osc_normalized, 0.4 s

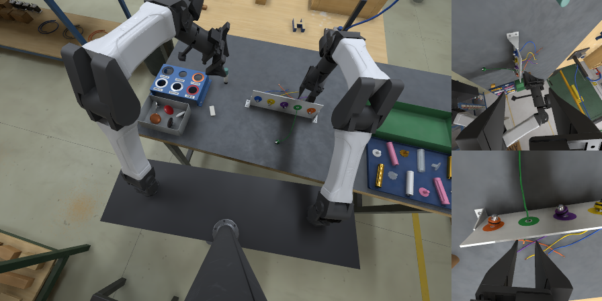R 536 -248 81, 13 1 -99, 33 94 5, 30. L 501 94 238, 20 -77 -60, 96 4 27, 75. Camera 9 9 680, 36 6 -93, 16 -99 0

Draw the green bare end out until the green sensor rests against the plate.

[-0.009, 0.001, -0.191, 0.000, 0.011, -0.007, 0.21, 0.000, 0.000, 0.000, 0.000, 0.000, 0.000, -1.00]
